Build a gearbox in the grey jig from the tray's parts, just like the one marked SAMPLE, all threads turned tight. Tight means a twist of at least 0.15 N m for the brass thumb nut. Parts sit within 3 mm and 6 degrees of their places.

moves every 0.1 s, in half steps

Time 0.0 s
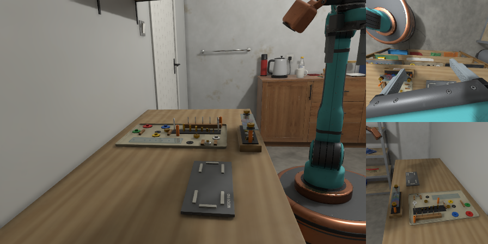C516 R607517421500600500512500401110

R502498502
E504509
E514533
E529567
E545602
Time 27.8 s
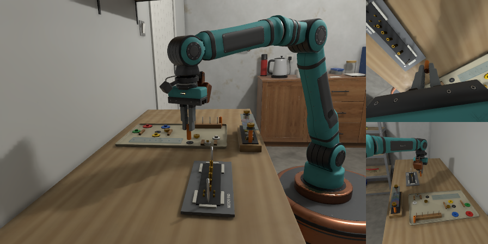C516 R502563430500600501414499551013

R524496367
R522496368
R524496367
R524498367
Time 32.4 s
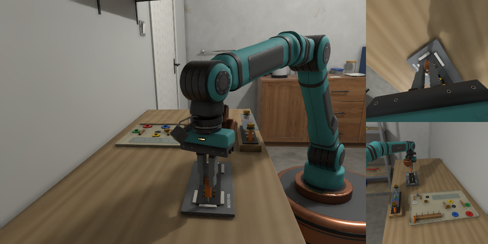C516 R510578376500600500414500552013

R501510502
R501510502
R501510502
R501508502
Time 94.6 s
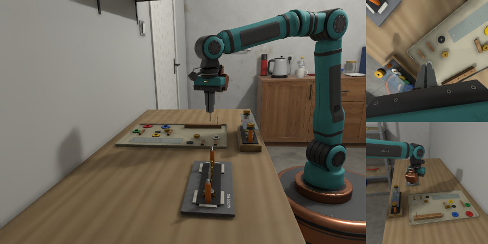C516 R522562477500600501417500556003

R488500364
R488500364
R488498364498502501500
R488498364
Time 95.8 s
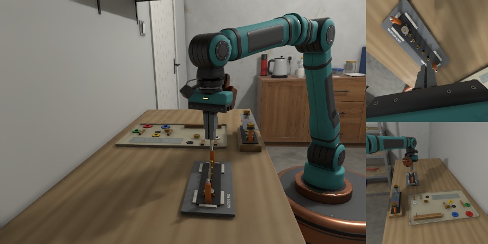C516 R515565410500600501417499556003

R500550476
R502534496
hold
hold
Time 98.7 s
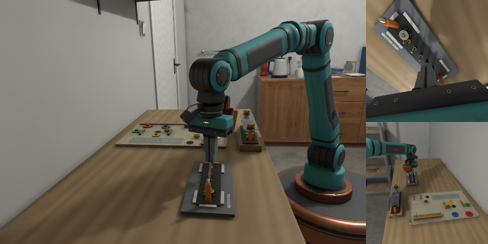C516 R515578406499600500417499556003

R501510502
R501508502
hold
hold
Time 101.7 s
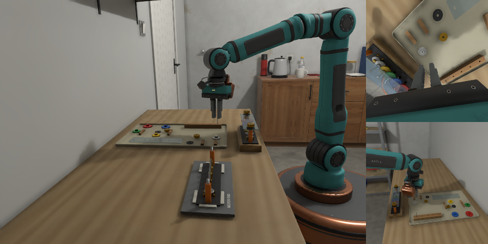C516 R531572499500600499418500557014

R524498637
R522498631
R519506604
R511514572
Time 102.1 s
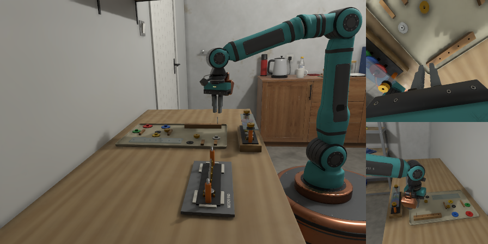C516 R535572521500600499418500557014

R506516537
hold
R502500503
hold
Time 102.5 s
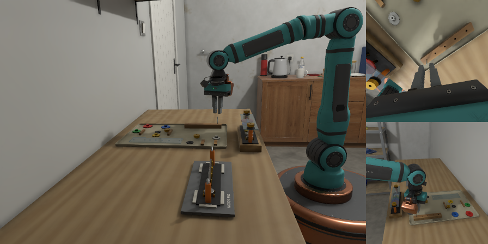C516 R536575526500600500418500557014

hold
hold
hold
R501498497
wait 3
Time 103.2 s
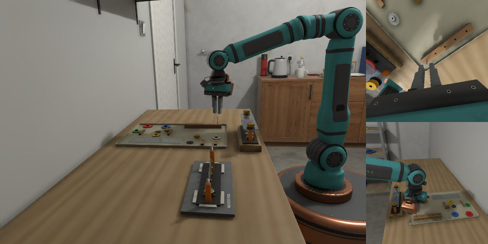C516 R535575526500600500418500557014

hold
R502510499
R502520499
R502530499
R502532499
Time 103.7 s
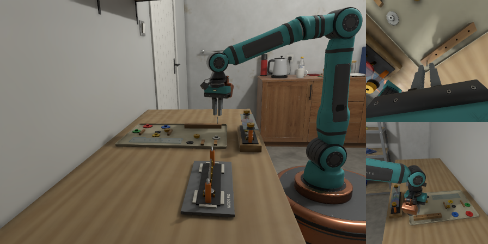C516 R535578526500600500418500557014

R503530501
R503526501
hold
hold
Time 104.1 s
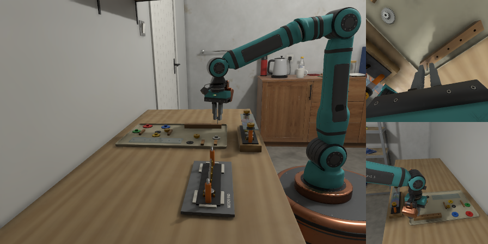C516 R536582526500600500418500557014

hold
hold
R502498499500500500486
R502496499
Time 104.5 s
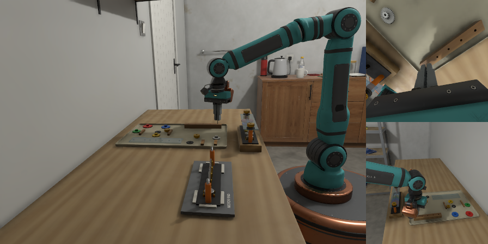C516 R536583526500600500418500557003

hold
R501492502
R501476502
R501454502
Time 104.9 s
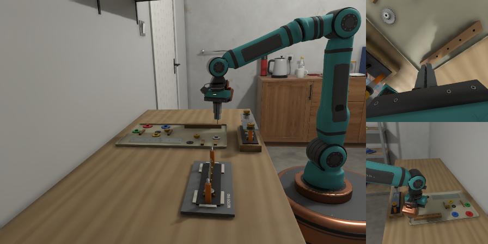C516 R535581526500600500418500557003

R502420499
R502396492
R496400459
R488422423
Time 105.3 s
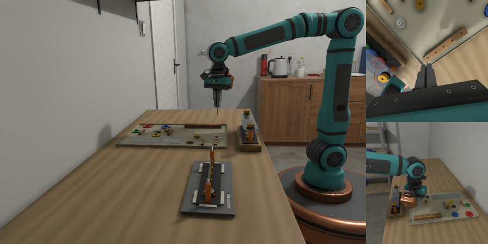C516 R535565522500600500418500557003

R481458389
R478482371500502500500
R478494364
R479498361
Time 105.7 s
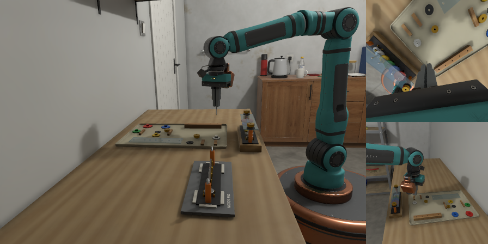C516 R531561501500600501418499558003

R478498361
R479500360
R477500361
R479500363
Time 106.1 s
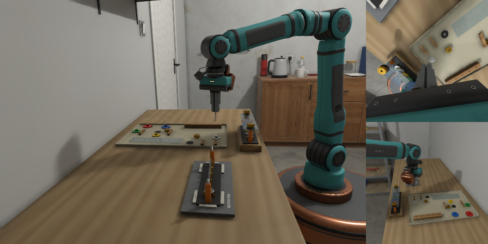C516 R527561478500600501418499558003

R479500363
R477500361
R477500361
R477500361
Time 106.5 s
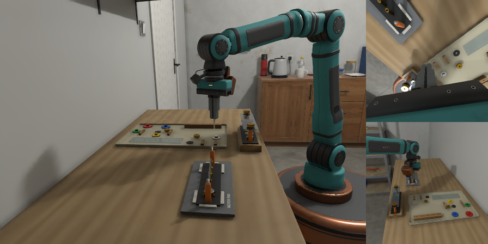C516 R523561454500600501418499558003

R479498363
R479498363
R477498364497502500500
R478502366
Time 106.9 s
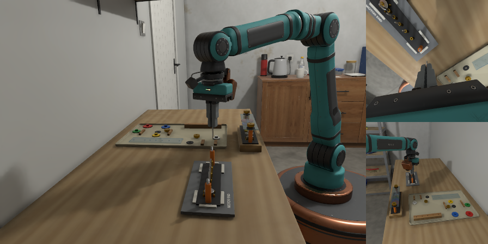C516 R519561430500600501419500558003

R480516376
R484530396
R491542433
R497546468
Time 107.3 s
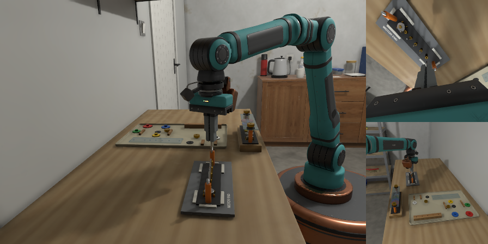C516 R517566414500600500419500559003

R501532494
hold
hold
R501498502
hold
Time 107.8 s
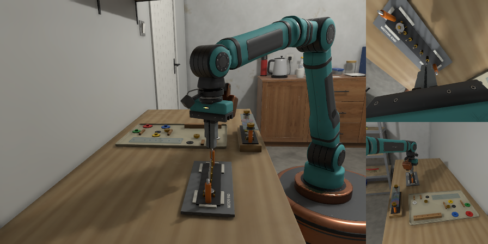C516 R516570413500600500419500559003

hold
R501502502
R502506503
R502510503
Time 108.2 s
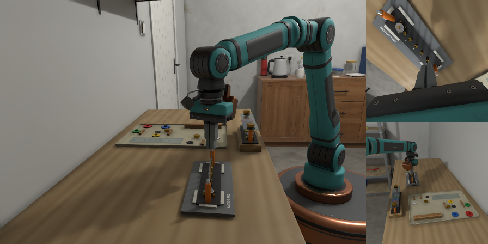C516 R516571413500600500419500559003

R500510503
R501512502
R501516502
R501498502
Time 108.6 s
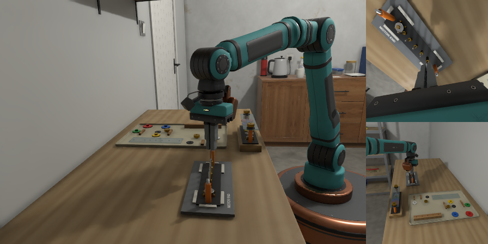C516 R517572413500600500419500559003

hold
hold
hold
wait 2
R501488502
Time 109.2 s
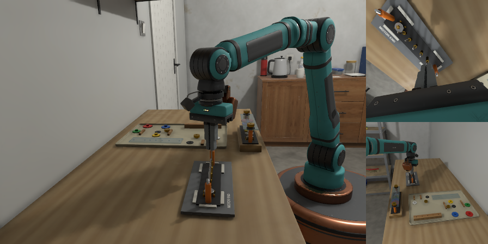C516 R516572413500600500419500559003

R501482502
R501476502
R502478503
hold
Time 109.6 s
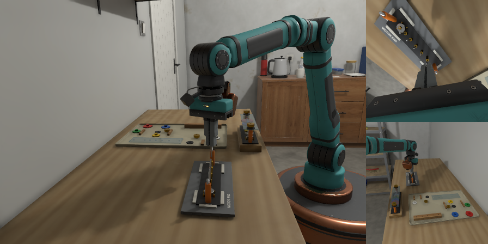C516 R516569413500600500419500559003

hold
R501496502
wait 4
R502496503
hold
hold
R501500504
R501504504
